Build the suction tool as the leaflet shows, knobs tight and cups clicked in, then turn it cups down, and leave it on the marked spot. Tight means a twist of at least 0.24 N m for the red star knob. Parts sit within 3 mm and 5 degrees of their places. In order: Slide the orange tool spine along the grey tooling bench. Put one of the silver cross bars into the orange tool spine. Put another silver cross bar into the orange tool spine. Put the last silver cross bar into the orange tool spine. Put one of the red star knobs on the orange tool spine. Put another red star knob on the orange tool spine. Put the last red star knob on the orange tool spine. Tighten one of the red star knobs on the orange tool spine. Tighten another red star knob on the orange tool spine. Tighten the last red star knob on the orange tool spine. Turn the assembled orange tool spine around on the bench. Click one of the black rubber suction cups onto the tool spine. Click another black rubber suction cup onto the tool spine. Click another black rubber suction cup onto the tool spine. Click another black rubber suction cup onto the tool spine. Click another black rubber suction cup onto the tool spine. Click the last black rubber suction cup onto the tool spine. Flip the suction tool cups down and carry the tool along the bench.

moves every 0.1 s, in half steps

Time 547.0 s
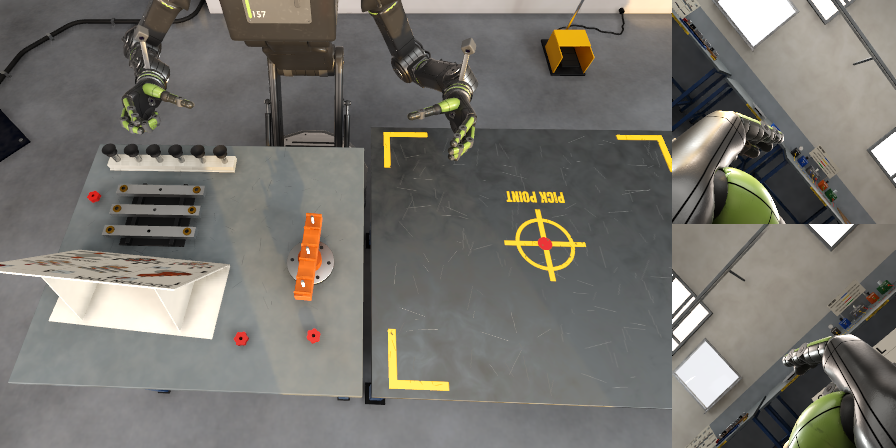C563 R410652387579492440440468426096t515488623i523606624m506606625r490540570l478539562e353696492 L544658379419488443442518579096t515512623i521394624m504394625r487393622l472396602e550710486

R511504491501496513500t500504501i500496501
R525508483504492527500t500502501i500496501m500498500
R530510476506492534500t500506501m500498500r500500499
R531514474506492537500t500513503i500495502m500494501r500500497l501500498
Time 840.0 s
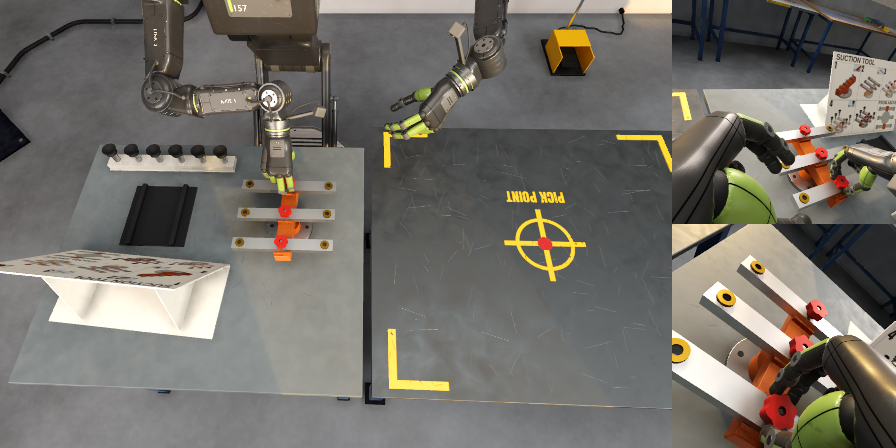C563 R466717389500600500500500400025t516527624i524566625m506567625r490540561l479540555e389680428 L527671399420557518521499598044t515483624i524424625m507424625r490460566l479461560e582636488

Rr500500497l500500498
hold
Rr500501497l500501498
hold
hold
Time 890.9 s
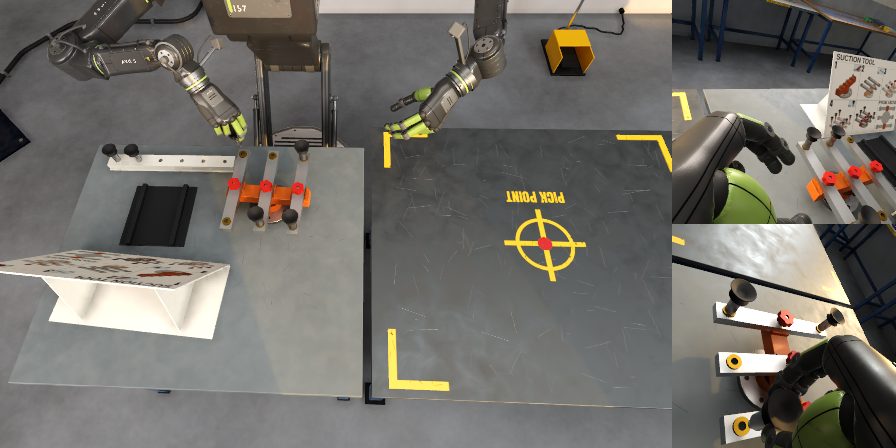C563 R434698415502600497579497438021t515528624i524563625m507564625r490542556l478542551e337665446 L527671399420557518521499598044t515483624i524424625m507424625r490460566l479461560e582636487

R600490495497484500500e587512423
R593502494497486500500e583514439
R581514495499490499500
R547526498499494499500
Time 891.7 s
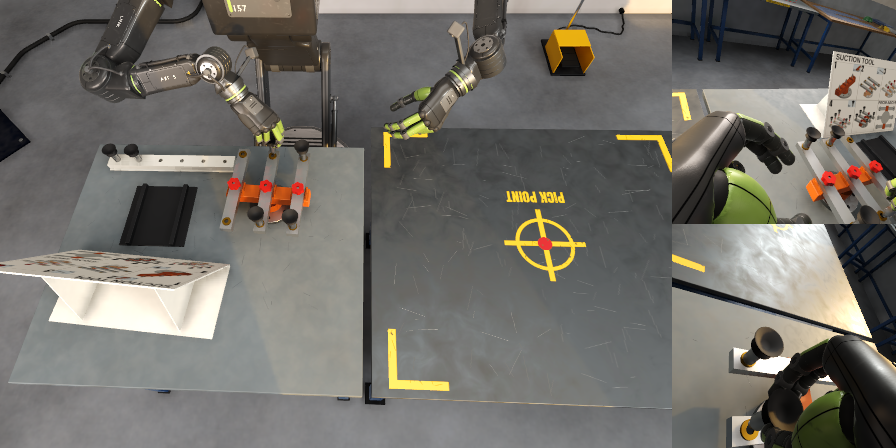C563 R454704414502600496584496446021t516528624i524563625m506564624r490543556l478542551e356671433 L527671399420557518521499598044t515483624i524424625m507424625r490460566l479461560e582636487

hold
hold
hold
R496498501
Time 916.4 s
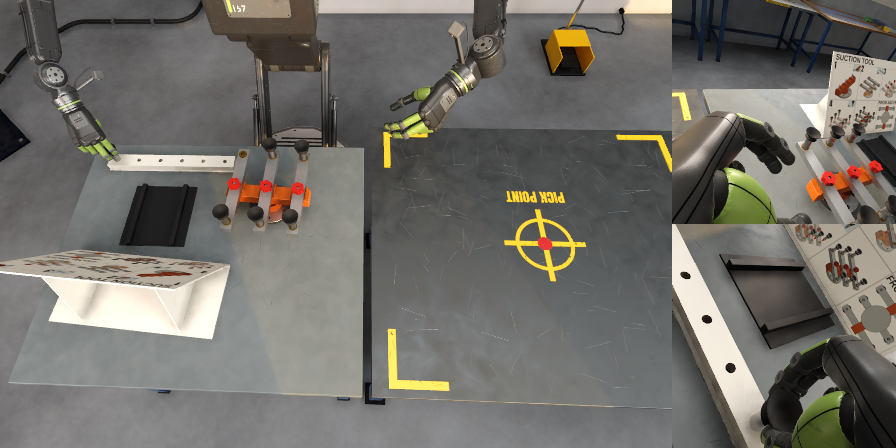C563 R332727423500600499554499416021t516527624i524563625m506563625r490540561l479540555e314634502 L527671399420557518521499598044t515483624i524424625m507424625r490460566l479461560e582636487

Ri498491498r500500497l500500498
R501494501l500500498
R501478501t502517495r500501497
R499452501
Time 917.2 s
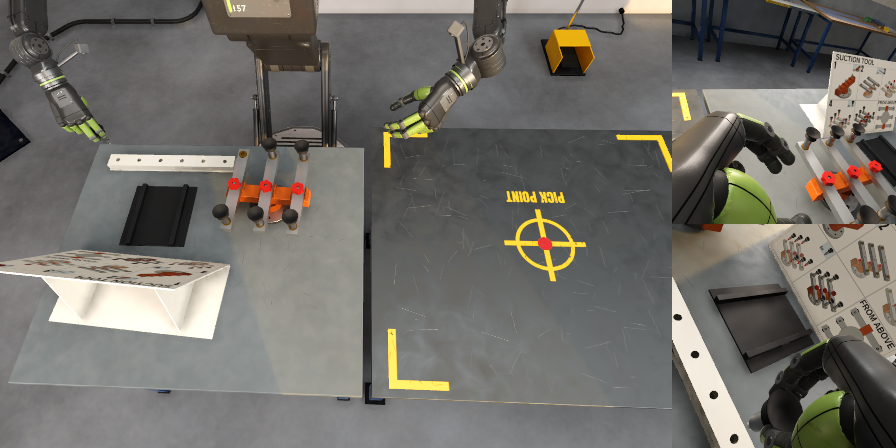C563 R337705422500600503553502415021t516527624i523563625m506563625r490542557l478541552e316627509 L527670399420557518521499598044t515483624i524424625m507424625r490460566l479461560e582636487

R582436485518508499500
R595448481521508498500r500501499l500501499
R599460483524508498500
R600464484521508498500
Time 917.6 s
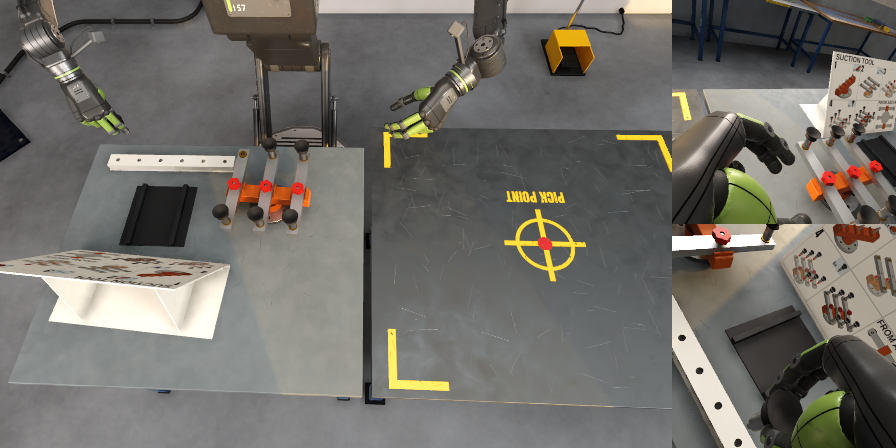C563 R357694419501598519548516414021t516527623i523563625m506563625r490542556l478542551e314632501 L527671399420557518521499598044t515483624i524424625m507424625r490460566l479461560e582636487

R602470485516504499500
R605476488510498499500
R609482490506492497500
R609490492499486496500
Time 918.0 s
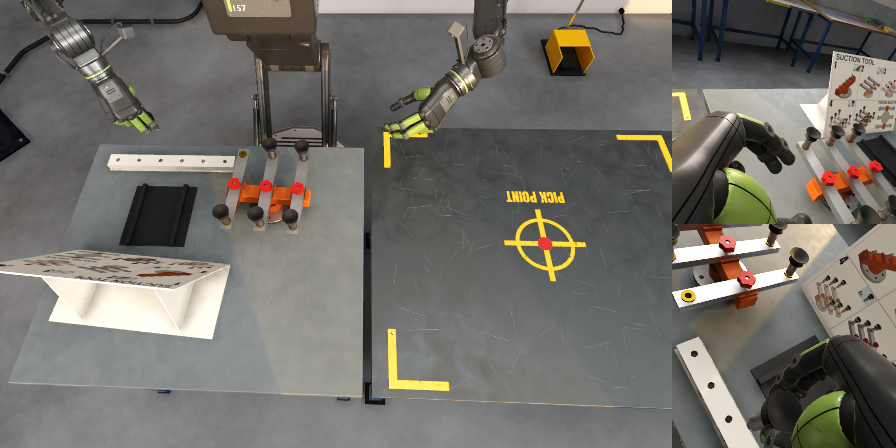C563 R381689417502597525551520417021t516527623i523563625m506563625r490543556l478542551e315644483 L527671399420557518521499598044t515483624i524424625m507424625r490460566l479461560e582636487

R609498495493482496500
R607504497489478497500t500517496r500501500e529540419
R606510498483474497500e534536423
R603514501480472497500
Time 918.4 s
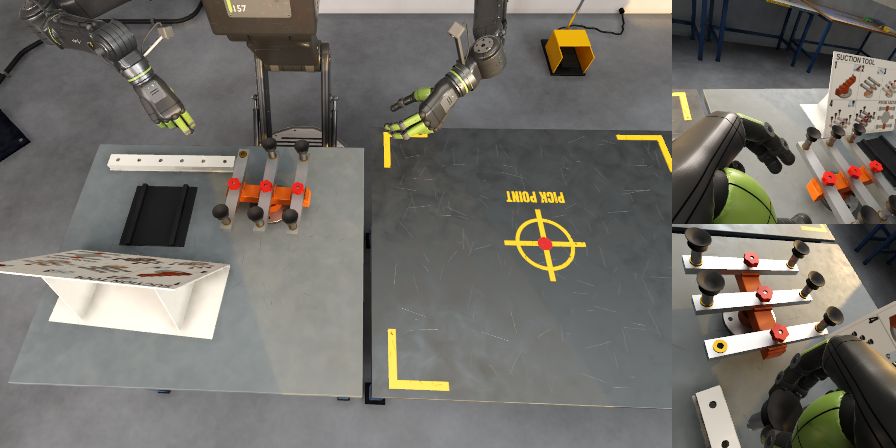C563 R404691416500599515566511426021t515527624i523563625m506563625r490543556l478542550e321654465 L527671399420557518521499598044t515483624i524424625m507424625r490460566l479461560e582636487

R599516502479470496500
R596518502479470496500
R592522504479472496500
R583530504480474497500
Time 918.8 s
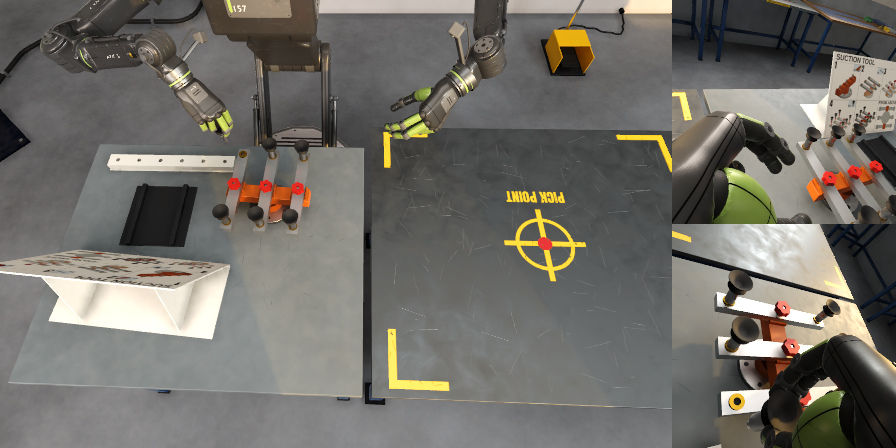C563 R426695415501600500581499441021t515527624i523563625m506563625r490543556l478542550e332663451 L527671399420557518521499598044t515483624i524424625m507424625r490460566l479461560e582636487

R565536503484480499500
R531540503492490497500
R506534503
R494516503
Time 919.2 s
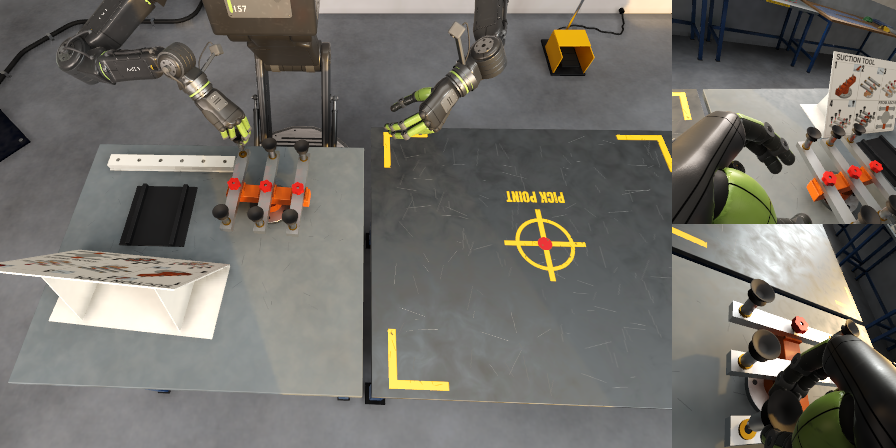C563 R432703415502600494584495447021t515527624i523563625m506563625r490543556l478542550e337670449 L527671399420557518521499598044t515483624i524424625m507424625r490460566l479461560e582636487

hold
hold
hold
hold
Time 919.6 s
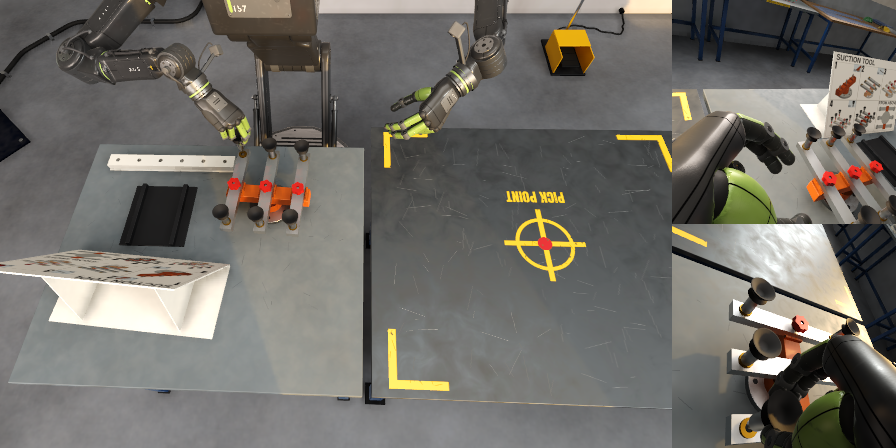C563 R432703415502600494584495447021t515527624i523563625m506563625r490543556l478542550e337670449 L528671399420557518521499598044t515483624i524424625m507424625r490460566l479461560e582636487

hold
hold
R497498503
R497498503
R497498503
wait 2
R497502500
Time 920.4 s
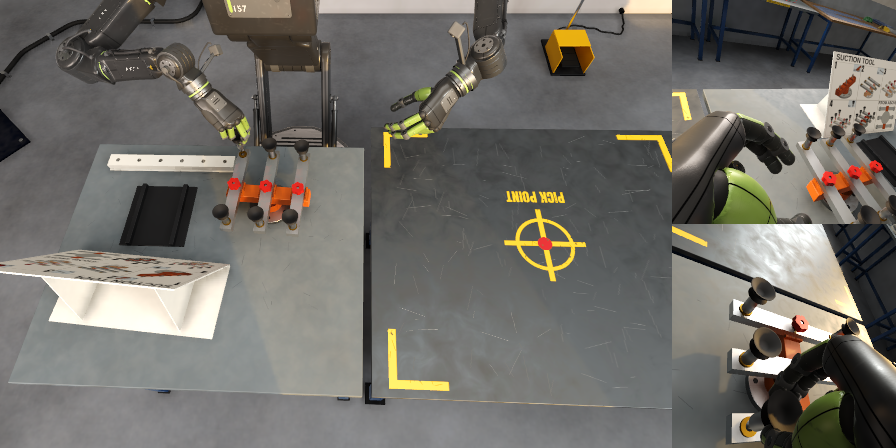C563 R432703416503600494584495447021t515527624i523563625m506563625r490543556l478542550e337670449 L527671399420557518521499598044t515483624i524424625m507424625r490460566l479461560e582636487

R496506499
R496508499499500499500
R497508497
R499506496
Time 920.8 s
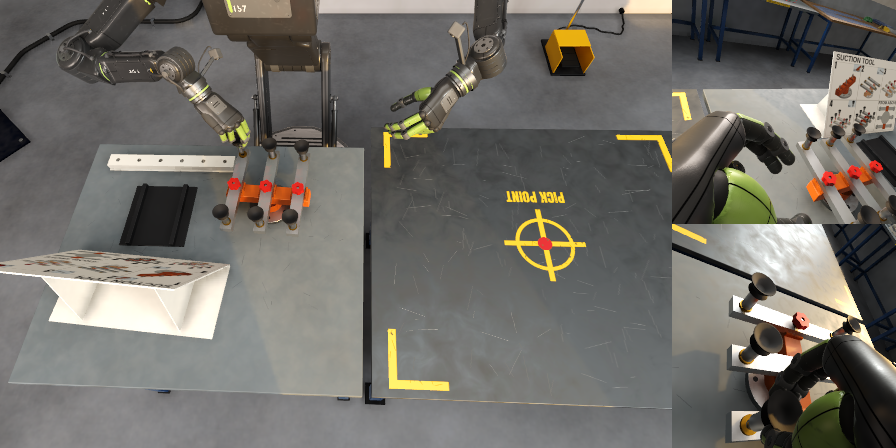C563 R432705415503600494584494447021t515527624i523563625m506563625r490543556l478542550e336671450 L527671399420557518521499598044t515483624i524424625m507424625r490460566l479461560e582636487

R500506497
R499506499
R499506501
R497508503
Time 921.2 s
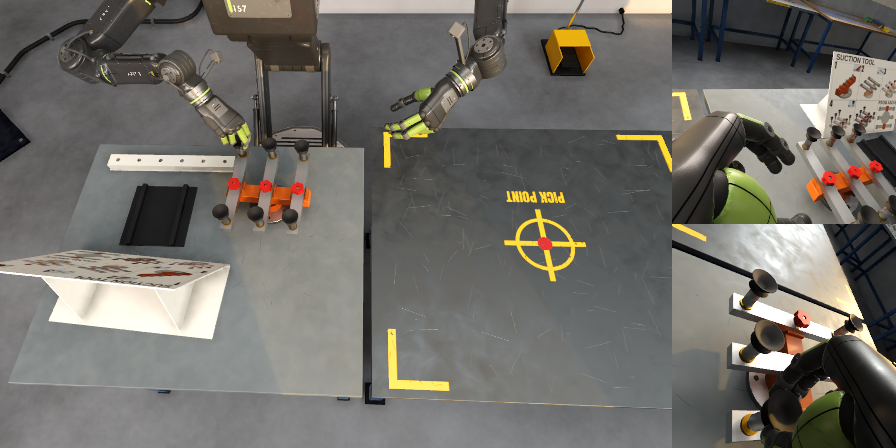C563 R432707414503600494584494447021t515527624i523563625m506563626r490543556l478542550e337672450 L527671399420557518521499598044t515483624i524424625m507424625r490460566l479461560e582636487

R497508503
R499508501
R499508501
R499508501
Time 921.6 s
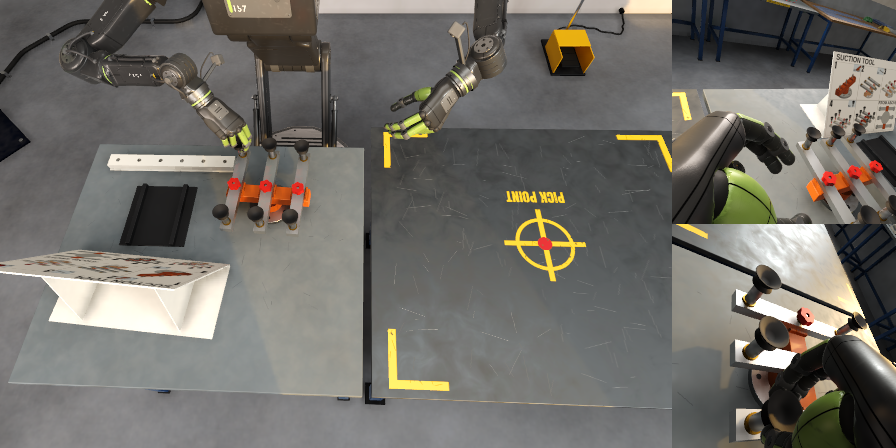C563 R432709414503600494584494447021t515527624i523563625m506562625r490543556l478542550e337673451 L527671399420557518521499598044t515483624i524424625m507424625r490460566l479461560e582636487

R499510501
R497512500
hold
R497498500
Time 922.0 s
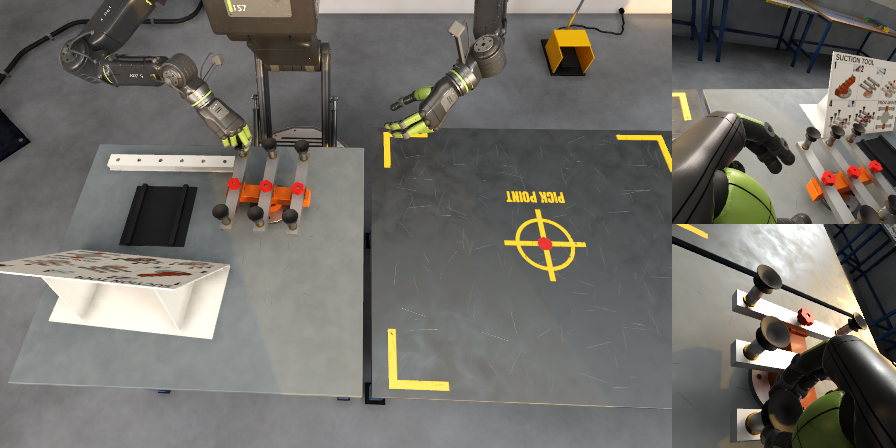C563 R432709414503600493584494447021t515527624i523563625m505562625r490543556l478542550e337673451 L527671399420557518521499598044t515483624i524424625m507424625r490460566l479461560e582636487

hold
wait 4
Rt500510498i499495499m500495498
Rt500501500i500499500m500499500
Rt500498500i500502500m500502500
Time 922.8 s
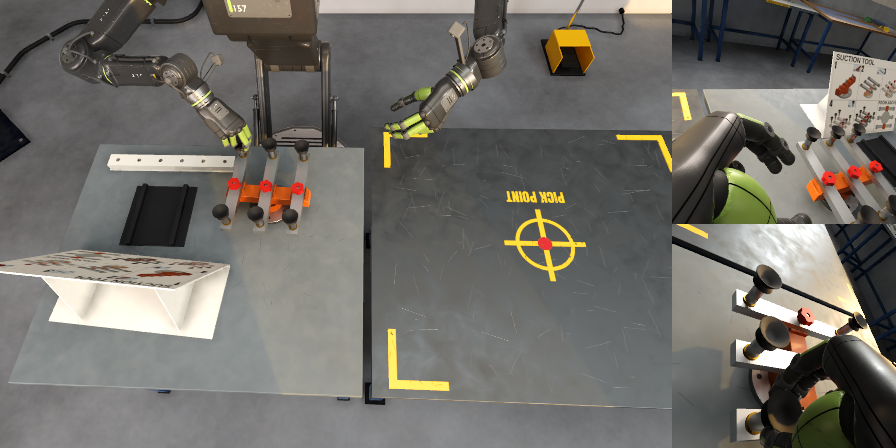C563 R432709414503600494584494447022t515526624i523563625m506563625r490543556l478542550e337673451 L527671399420557518521499598044t515483624i524424625m507424625r490460566l479461560e582636487

Rt500496500i500504500m500504500
Rt500491500i500511500m500512500r500499502l500499501
Rt500482500i500520500m500521500r500498503l500499503
Rt500489500i500516500m500516500r500498507l501498506
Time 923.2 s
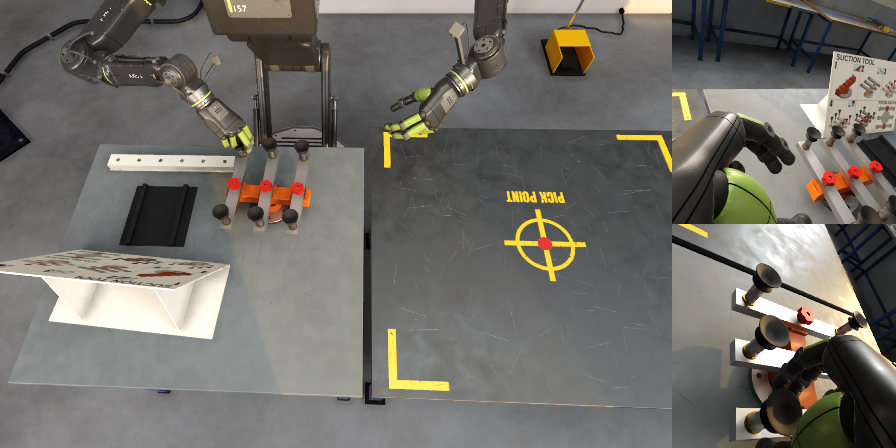C563 R432709414503600494584494447044t515516624i524575626m506575626r490542558l478541552e337673451 L527671399420557518521499598044t515483624i524424625m507424625r490460566l479461560e582636487

Ri500508500m501508500r500500505l500499504
Rr500499503
Ri500499500r500500502l500500502
Rm500499500r500500502
Rr500500502
R499490501r500500502l501500502
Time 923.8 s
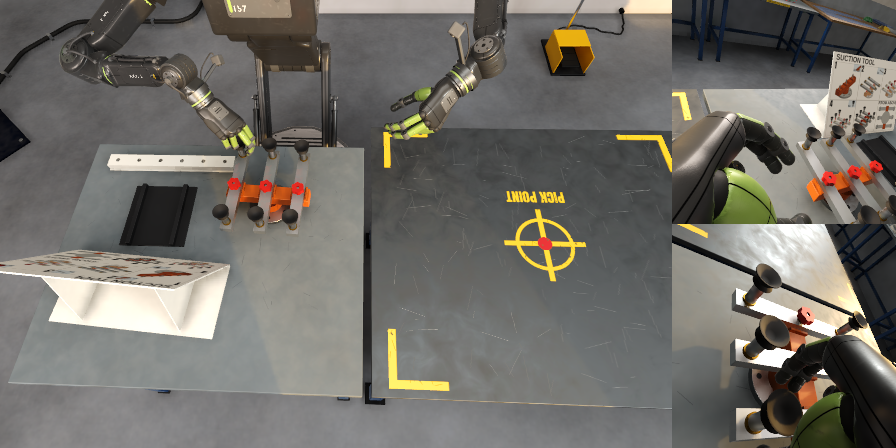C563 R432709414503600494584494447057t515511624i524582625m506582626r490541564l478540557e337673451 L527671399420557518521499598044t515483624i524424625m507424625r490460566l479461560e582636487

R499472501
R487454501r500499501
R467444499501500501500l500499501
R443450495t500499500i500501500m500501500
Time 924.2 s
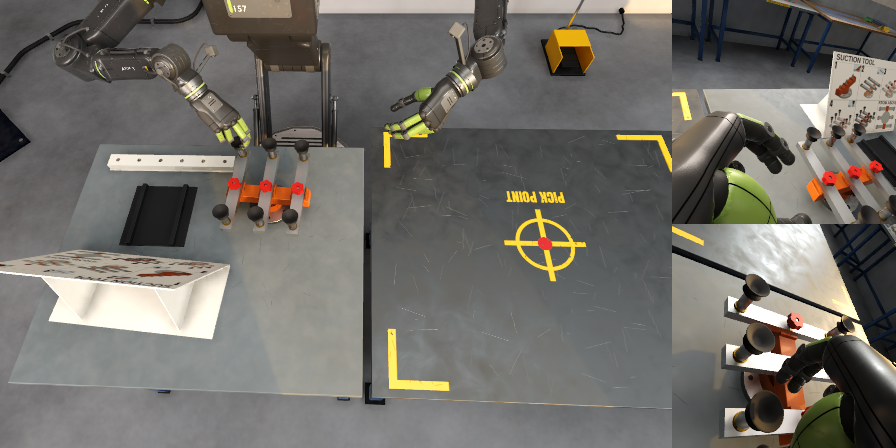C563 R429701414503600494584495447057t515511624i524582625m506582626r490540566l479539559e334668451 L527671399420557518521499598044t515483624i524424625m507424625r490460566l479461560e582636487

R421468495504500501500
R408480493507500501500m500502500
R404484492506500503500i500501500
R412486492506500503500t500499500i500501500
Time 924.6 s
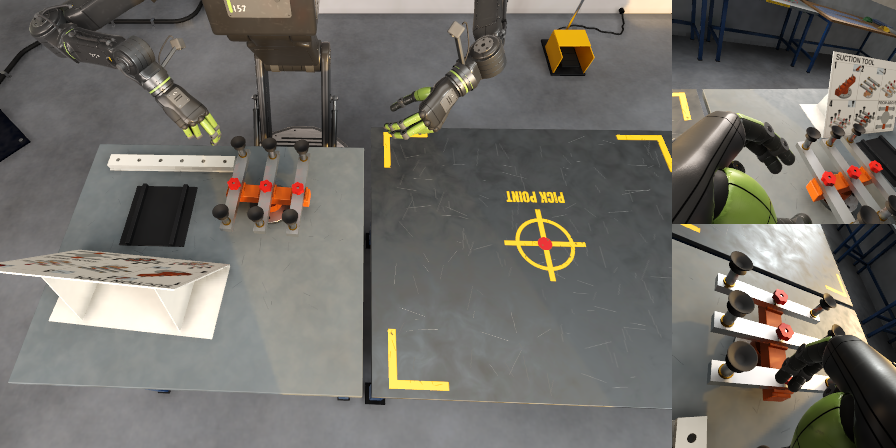C563 R410696412501600497584498446059t515510624i524583625m506584626r490540566l478539560e324658463 L527671399420557518521499598044t515483624i524424625m507424625r490460566l479461560e582636487

R428488493
R449492495503500500500
R476496499
hold
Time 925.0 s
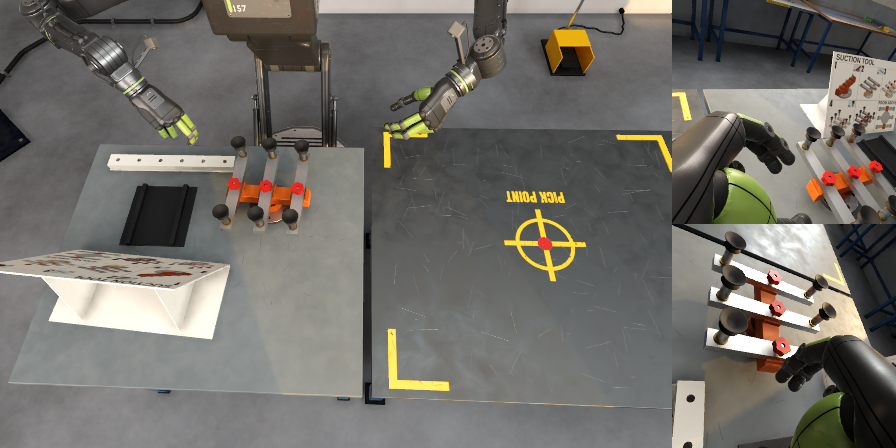C563 R399694411501600500584499446060t515510624i524584625m506584626r490540566l478539560e319654470 L527671399420557518521499598044t515483624i524424625m507424625r490460566l479461560e582636487

hold
hold
hold
B503499500
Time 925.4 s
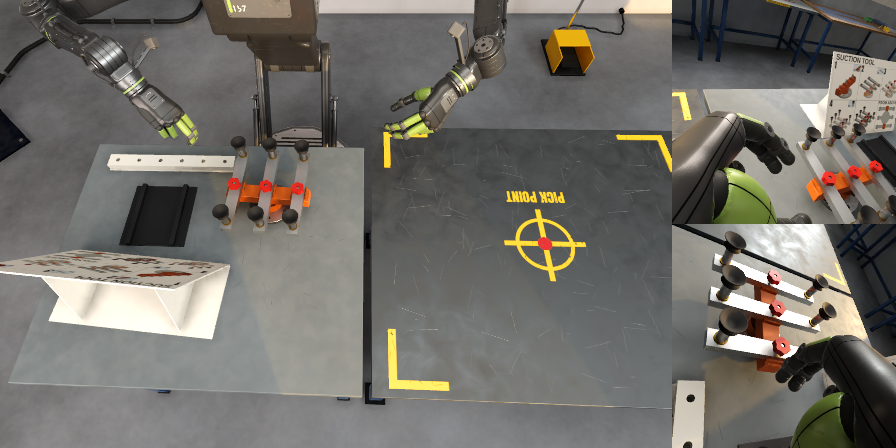C563 R399694410500600500584500446060t515510624i524584625m506584626r490540566l478539560e320654470 L527671399420557518521499598044t515483624i524424625m507424625r490460566l479461560e582636487

B514496500
B528493500
B538491500
B541490500
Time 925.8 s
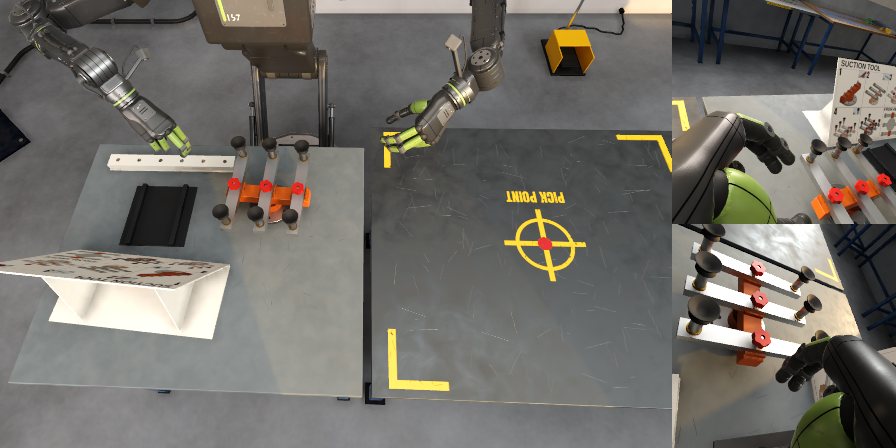C563 R395694398500600500584500446060t515510624i524584625m506584626r490540566l478539560e317654460 L524671386420557518521499598044t515483624i524424625m507424625r490460566l479461560e579636477

B537490500
B526493500
hold
hold
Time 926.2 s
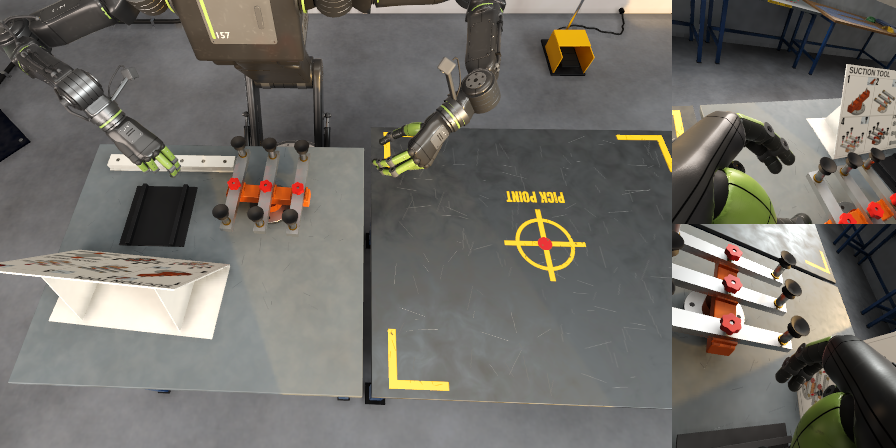C563 R392695388501600500584500446060t515510624i524584625m506584626r490540566l478539560e313653449 L520671376420557519521498598044t515483624i524424625m507424625r490460566l479461560e576636466

R504494513499500501500
hold
hold
hold
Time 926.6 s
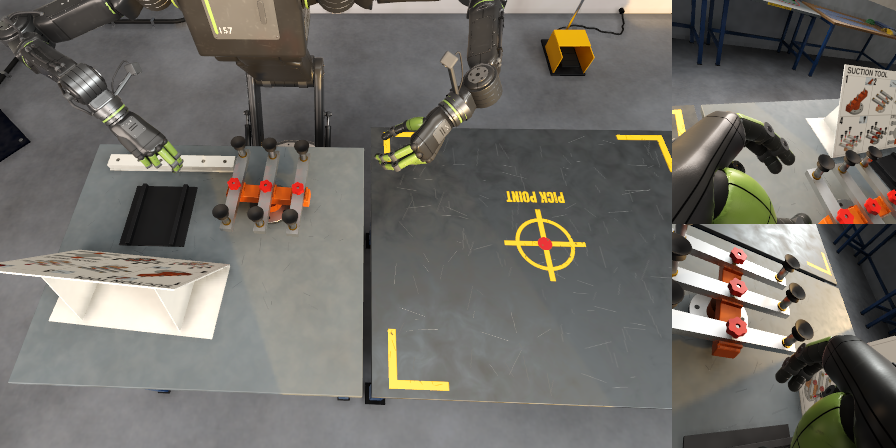C563 R393694390500600500584500446060t515510624i524584625m506584626r490540566l478539560e313654449 L521671378420557518521499598044t515483624i524424625m507424625r490460566l479461560e576636466

hold
hold
hold
Ri500501500
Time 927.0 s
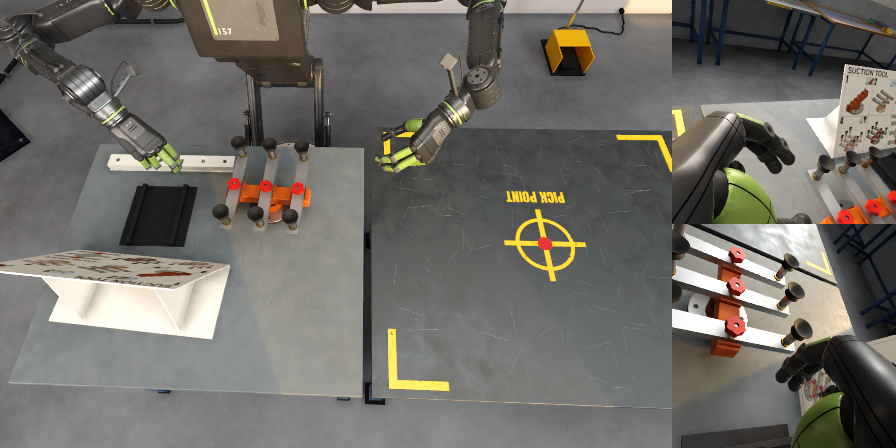C563 R393694389500600500584500446060t515510624i524584625m506584626r490540566l478539560e313654448 L521671377420557518521499598044t515483624i524424625m507424625r490460566l479461560e576636466

Rt500497501i499504501m499494498
Rt500490501i497511501m499477488
Rt500484500i494515500m499465469
Rt500483498i494515498m500468457
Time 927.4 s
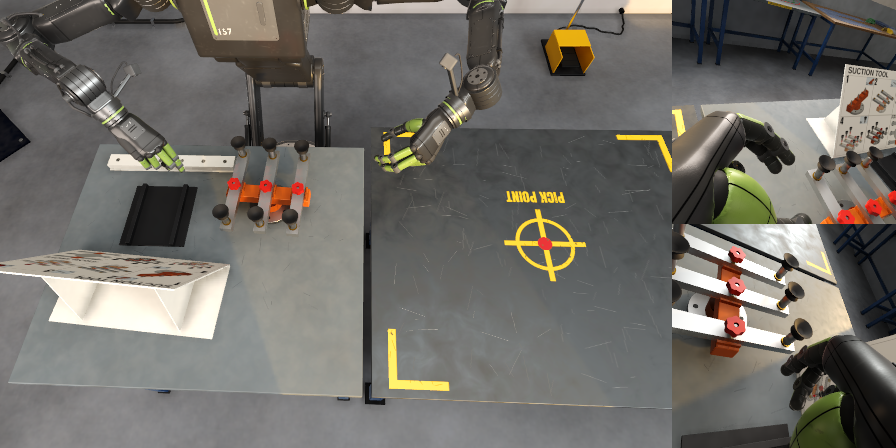C563 R393694389500600500584500446065t515497625i519598626m505553604r490540566l478539560e313654449 L521671377420557518521499598044t515483624i524424625m507424625r490460566l479461560e576636466

Rt500488498i495510497m501483467
hold
Rm501498493
Rm500500495
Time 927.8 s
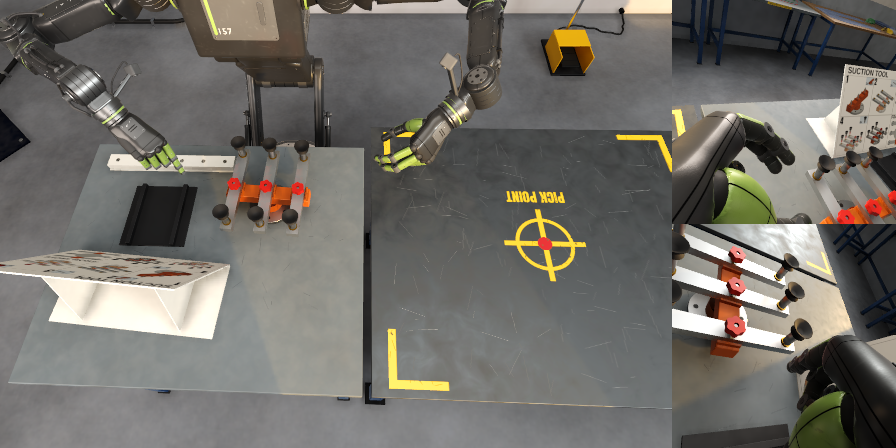C563 R393694389500600500584500446070t515488623i516602625m506543577r490540566l478539560e313654449 L521671377420557518521499598044t515483624i524424625m507424625r490460566l479461560e576636466

hold
Lt500503501i499495501m499506498
Rm500500499 Lt500513502i497485502m498518487
Lt500522501i495476500m499530468
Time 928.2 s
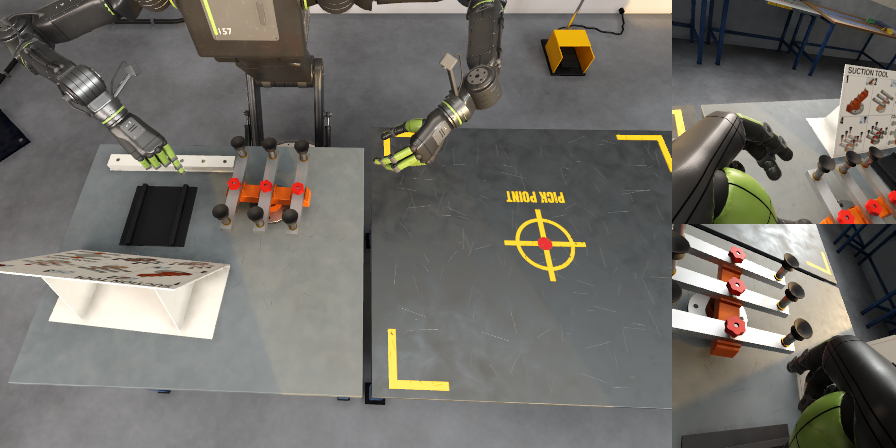C563 R393694389500600500584500446070t515488623i516602625m506544575r490540566l478539560e313654449 L521671377420557518521499598051t515491626i522413627m505437617r490460566l479461560e576636466

Lt500524498i494477497m500524459
Lt500517497i494486496m501513468
Lm501504481
Lm501501491
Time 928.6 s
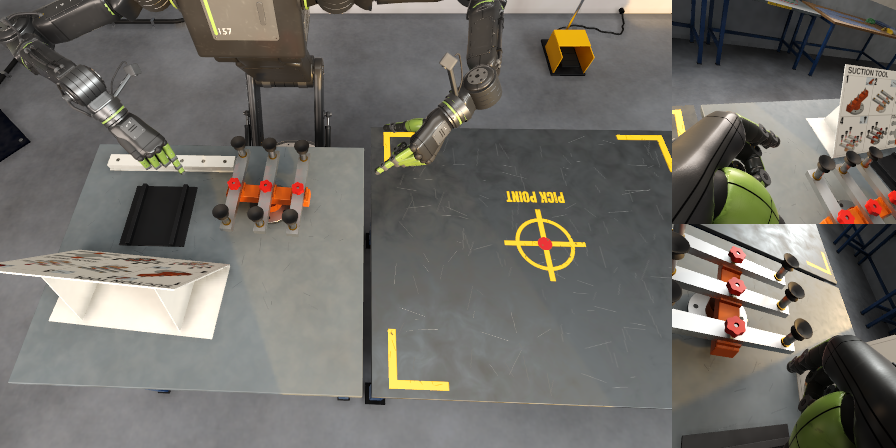C563 R393694389500600500584500446070t515488623i516602625m506543574r490540566l478539560e313654449 L521671377420557518521499598071t515512623i515396624m506457577r490460566l479461560e576636466

hold
R499498496500498500500t500504501i500498500 L499500499499502499500t500499500i500499500
R498496479501490499500 L497508492489512494500
R500496458503480497500t500508501i500492500 L496518482482522490500t500497501i500501501
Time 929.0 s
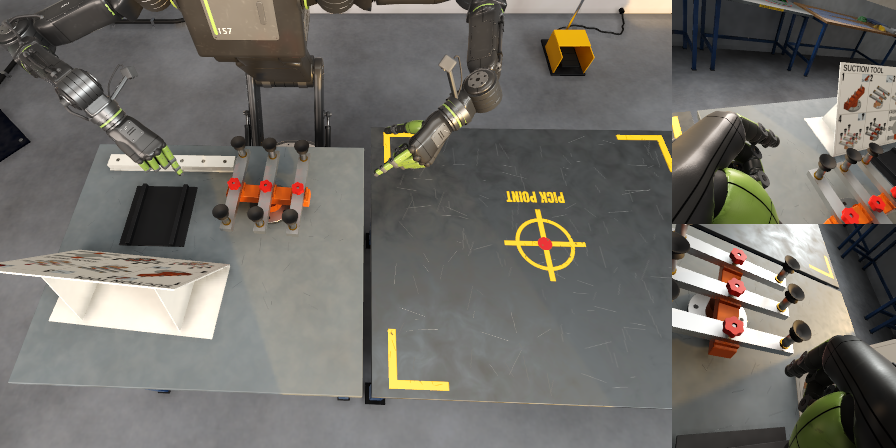C563 R393694386501600501587500451064t515492624i516597626m506543574r490540566l478539560e314654447 L521672376423560520527504596070t515511623i515395624m506456574r490460566l479461560e576637464

R501496442503470497500t500507500i500494499 L497522477480526489500
R503496438500464497500t500512500i500494499 L497524477479528487500t500497501i500503501
R505500455496464496500t500504501i500501500 L496522479477528489500
R508506477491466492500t500511501i500493501m500500498r500500498l501501498 L496520482477526489500t500497501i500501500
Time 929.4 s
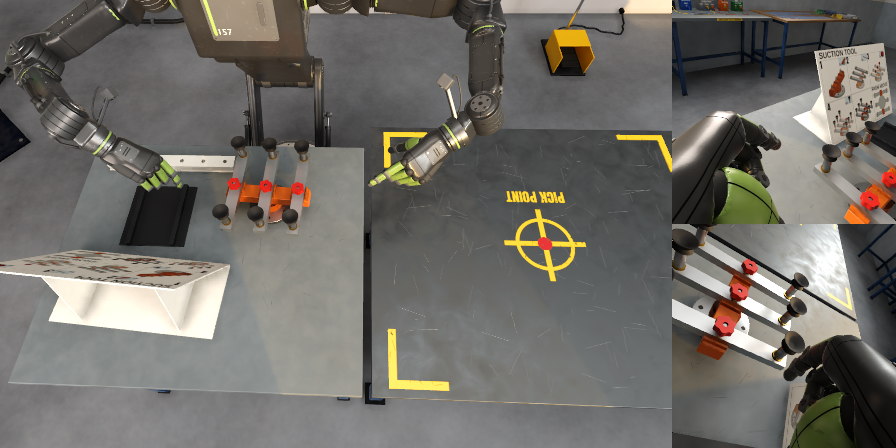C563 R394694374503600500597497475052t515501625i516592626m506543574r490540566l478539560e320659435 L521678371433570524547516587066t515508624i515399625m506456574r490460566l479461560e574641454

R510510493487466490500t500504500i500496500m501500500r500500501l501500500 L496520484479526487500t500493502i500506502m500500499r500500499l500500499
R510512501486466492500t500506499i500499499m500500501r500500501 L494520483479526487500t500497500i500502500m499500500r500499500
R510514504484466490500t499500499i499500499m500500501r500500501l500500501 L494520480477526489500t500490502i500508502m500500499r500500499
R510516504486466489500t499502500i499497500 L496522479477526489500t500500499i500499499m500500501r500500501
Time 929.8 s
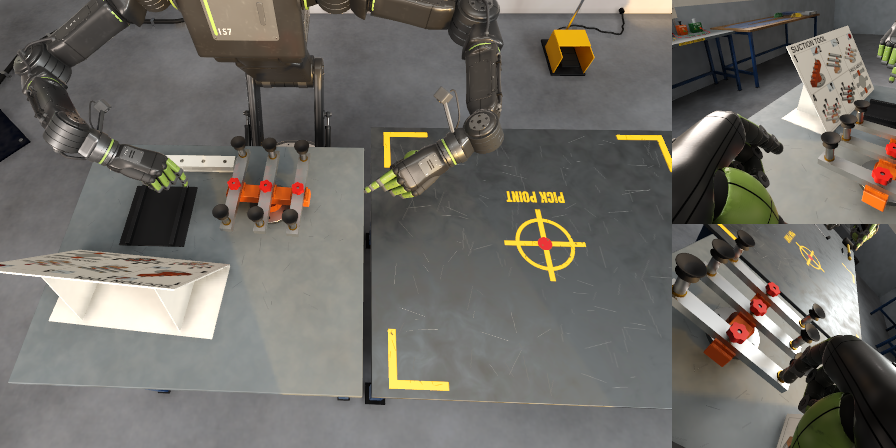C563 R397697374512599491599488501043t515507624i515588625m506543574r490540566l479539560e323663434 L521684367444579524565524572055t515500626i515406627m506456573r490460566l478461559e572645445

R510516507486468489500t500504500i500494500m500500499r500500499 L497522480477526486500t500496501i500505501m501500500r500500499
R513516510484468487500t500502500i500497500m500501500r499500500 L496522482477528486500t500487501i500514501m500500497r500500497l501499498
R511516511483468489500t501506500i501495500m500500499r500500499 L494520483479528487500t500501499i500495498m500500501r500500501l500500501
R510518513483468489500t500499500i500501500m500500501r500500501 L494522483479526487500i500489497m500500501r500500501
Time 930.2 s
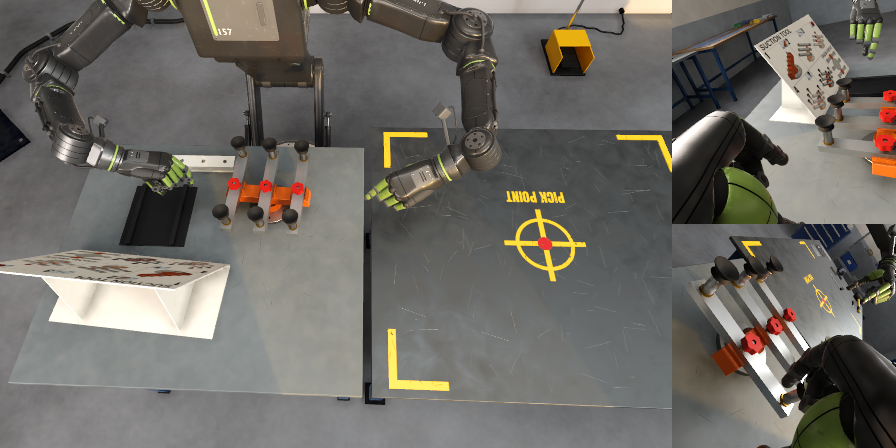C563 R400701375524596484595481527036t515512624i515582626m506544574r490540566l479539559e324667434 L520689362456588521581528552045t515496626i515414628m506456573r490460565l479461559e568649437

R511518514484468487500t500499500i500501500 L497522483477526489500t500507498i500485497m500500502r500500502
R511518514484468487500t500498500i500501500 L497522483477526489500t500501499i500497497
R513518515483468489500e508514497 L496522484477526489500t500492501i500501500m500500499r500500499l501500499
R513518515483468489500e508512497 L494520486477528489500t500497500i500497498m499500500r500500501l501500500e481502470
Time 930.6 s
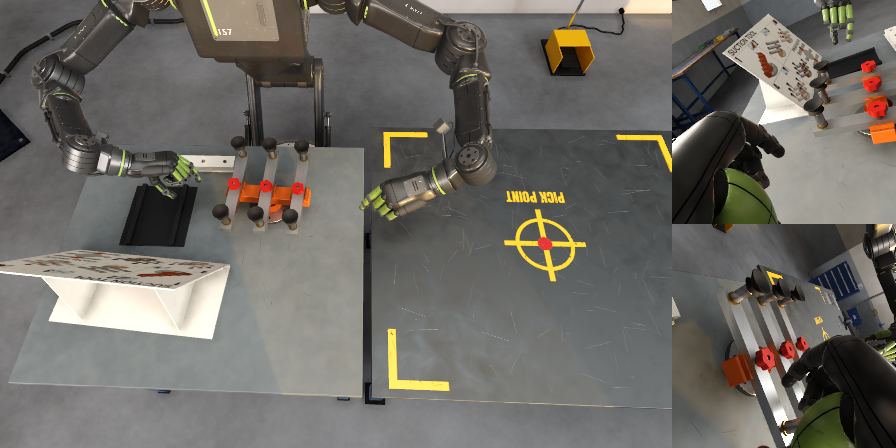C563 R404705378537591479583478551038t515510625i515583626m506544575r490540567l479539560e326671434 L520695358467593513591528530049t515496625i515408627m506456574r490460566l479461559e564651430

R511518514484468487500 L493520487479528490500i500499499r500500501
R510518516484470487500 L491520489479526490500t500500499i500499499m500500501r500500501
R511518517484470487500 L491522492477526492500i500503499
R513518515483468489500 L491522494476528493500t500498500i500503500
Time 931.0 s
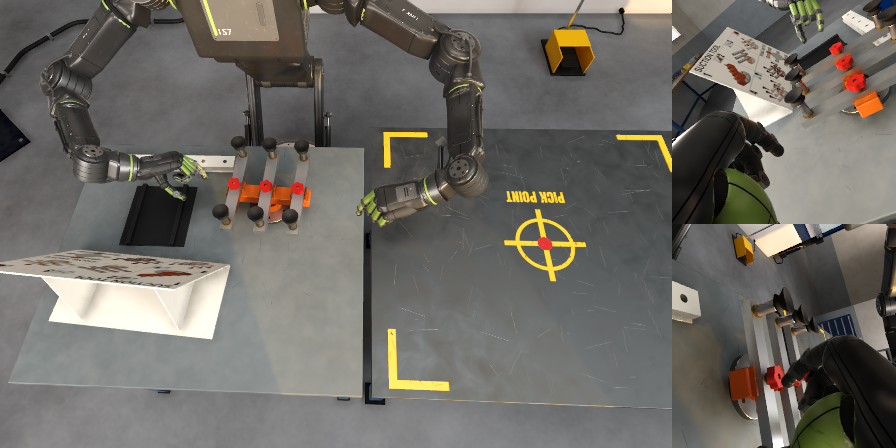C563 R407709381550584479566478572038t515510625i515583626m506544575r490540567l479539560e329675434 L519700354474597503597526505048t515496624i515409625m506456574r490460567l479461560e561652425

R513518515482468487500 L491522494477528494500i500504500
R513520515484468487500 L490520496477528494500t500493500i500506500m500500499r500500499l500500499
R513520515484468487500 L489518497477528494500t500483499i500516500m500500497r500500497l500500498
R511520514483470489500 L489520500479530496500t500496500i500504500m500500499r500500499l500500499
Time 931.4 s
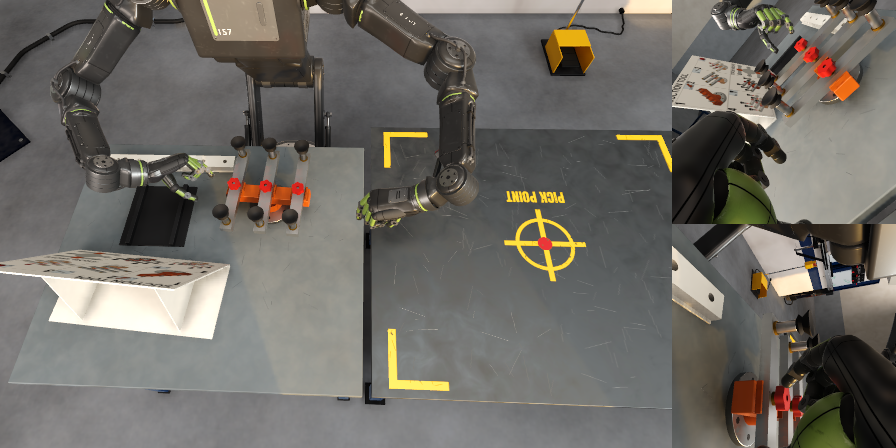C563 R410714384563576482545483588038t515510625i515583626m506544575r490540567l479539560e333679432 L517705353477597491596521480032t515485624i515420626m506456573r490460565l479461559e558655422

R511518514483470489500 L486520503479530499500t500504500i500498500m500500501r500500501l500500501
R511518514484468487500 L483518506480530500500t500508500i500494500
R514518514484468487500 L483516509480530500500
R514520514483470489500 L484516510479530502500t499500500i500500499e496504496
